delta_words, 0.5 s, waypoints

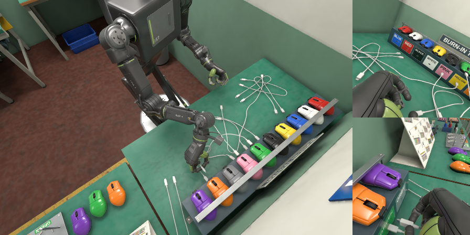R 69 759 162, 36 85 -39, -81 7 -58, 0, tips 19 34 107, 19 53 108, 7 45 62, -10 43 55, -22 41 50. L 190 760 608, -7 47 -88, -100 0 8, 10, tips 17 -29 106, 17 -65 108, 6 -43 74, -10 -40 66, -21 -39 59. Base. Camera 855, -5 87 48, 100 5 0

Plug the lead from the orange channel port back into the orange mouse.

R right 6 up 2 near 1 tipaway 20 cw 1 tipright 29t501510495i502491495m500500500r500500500l500500500 L left 1 open 1t500501500i500500500m500500500r500500500l501500499 B500500500
